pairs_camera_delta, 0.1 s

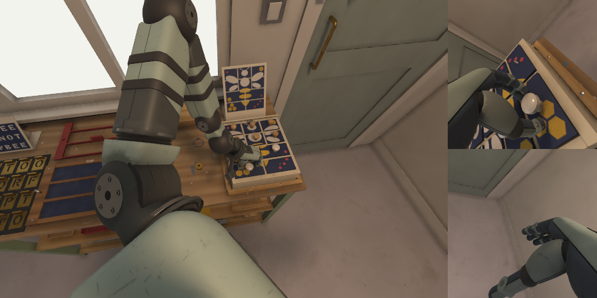R 519 245 264, 0 52 85, 73 -58 36, 81, tips 13 -10 103, 18 89 104, 3 90 105, -11 90 102. L 87 60 679, -1 53 85, -96 23 -15, 41, tips 13 -13 104, 20 -66 106, 6 -66 105, -9 -34 55. Base. Head 47 58. Camera 713, 0 -52 -85

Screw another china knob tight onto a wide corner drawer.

R: position x=+1 y=+0 z=+0 rotation rx=+0.1 ry=+0.0 rz=+0.0 | L: position x=+2 y=-1 z=-1 rotation rx=+0.4 ry=-7.2 rz=-12.6 grip=-1 thumb thumb_x=+1 thumb_y=+0 thumb_z=+0 index index_x=+0 index_y=+0 index_z=+0 middle middle_x=+0 middle_y=+0 middle_z=+0 ring ring_x=+0 ring_y=+0 ring_z=+0 | base forward=+0 left=+0 turn_left=+0.0 | head pan=-0.1 tilt=+0.0
